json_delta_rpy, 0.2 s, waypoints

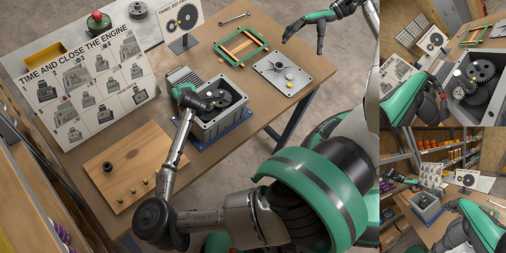R 370 -306 1128, -30 64 -71, 91 42 0, 96, tips 15 -12 123, 21 106 124, 4 106 125, -13 107 122, -28 104 102. L 480 85 1011, 7 -4 -100, -88 47 -8, 5, tips 17 -32 106, 19 -58 108, 6 -44 65, -10 -42 58, -21 -41 52. Base. Camera 5 471 1926, 39 -32 -87, -63 -78 0

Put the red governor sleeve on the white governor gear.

{"right": {"position": {"x": -0.2, "y": 0.2, "z": 0.2}, "thumb": {"thumb_x": 0.0, "thumb_y": 0.1, "thumb_z": 0.0}, "index": {"index_x": 0.0, "index_y": -0.1, "index_z": 0.0}, "middle": {"middle_x": 0.0, "middle_y": -0.1, "middle_z": 0.0}, "ring": {"ring_x": 0.0, "ring_y": -0.1, "ring_z": 0.0}}, "left": {"position": {"x": -1.3, "y": -25.7, "z": -9.6}, "rotation": {"roll": 0.0, "pitch": -0.1, "yaw": 0.0}, "grip": 0.02, "thumb": {"thumb_x": -0.4, "thumb_y": -0.9, "thumb_z": -1.1}, "index": {"index_x": 0.5, "index_y": 2.7, "index_z": -1.4}, "middle": {"middle_x": 0.0, "middle_y": -0.3, "middle_z": 2.2}, "ring": {"ring_x": -0.1, "ring_y": 0.3, "ring_z": 1.0}, "little": {"little_x": 0.5, "little_y": 0.2, "little_z": 1.1}}}
